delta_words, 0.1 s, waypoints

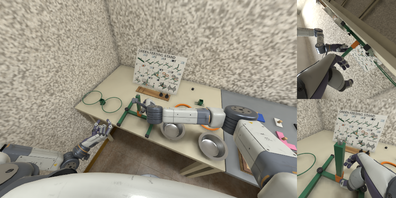R -40 540 382, -47 86 20, 36 -3 93, 44, tips 15 17 124, 24 76 125, 7 77 125, -10 40 65, -22 39 58. L -257 529 282, 0 -15 99, -100 1 0, 38, tips 15 -20 124, 23 -73 126, 6 -73 125, -10 -40 66, -22 -40 59. Base. Head 8 49. Camera 1499, 0 76 65, 100 0 0

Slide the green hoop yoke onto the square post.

R right 10 up 20 near 4 ccw 1 open 1t500500500i500500500m500500500r500500500l501500502 L near 1 close 1t500499500i500499500m500499500r500500500l500500500 E502499
